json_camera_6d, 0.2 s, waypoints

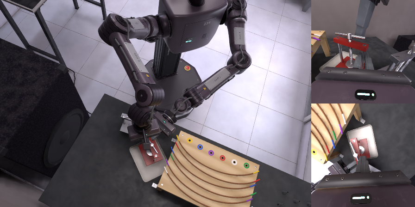R -39 155 953, 5 57 82, -96 25 -12, 0. L -36 158 1021, -70 69 -18, -71 -65 25, 10. Camera 1074, 7 -43 -90
{"right": {"position": [-0.039, 0.155, 0.953], "rotation": [0.274, 0.779, -0.565, -0.960, 0.254, -0.115], "gripper": 0.000}, "left": {"position": [-0.036, 0.158, 1.021], "rotation": [-0.057, -0.305, -0.951, -0.713, -0.654, 0.253], "gripper": 0.010}}

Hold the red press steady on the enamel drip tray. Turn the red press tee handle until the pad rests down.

{"right": {"position": [0.013, 0.153, 0.958], "rotation": [0.286, 0.775, -0.564, -0.956, 0.266, -0.120], "gripper": 0.000}, "left": {"position": [-0.037, 0.158, 1.021], "rotation": [-0.062, -0.302, -0.951, -0.714, -0.652, 0.253], "gripper": 0.000}}
